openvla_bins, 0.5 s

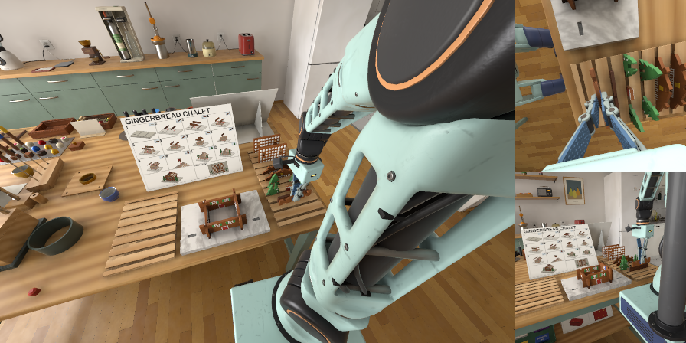R 139 84 616, 0 69 72, -37 -67 64, 7. Base. Camera 1387, 0 -70 -72

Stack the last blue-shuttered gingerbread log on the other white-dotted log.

69 116 98 127 80 78 0 128 128 128
